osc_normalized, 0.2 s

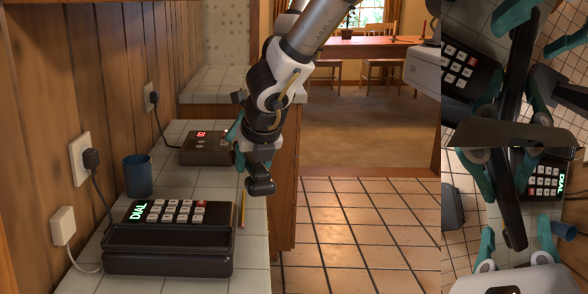R 507 14 927, 33 30 -89, 88 24 41, 72. L 498 76 909, 13 -50 -86, -97 -25 0, 33. Camera 498 788 1198, 8 -94 -34, -100 -8 -2

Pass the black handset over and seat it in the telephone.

[-0.043, -0.082, 0.141, 0.000, 0.000, 0.000, -1.00, 0.027, 0.030, 0.002, 0.000, 0.005, 0.076, 1.00]
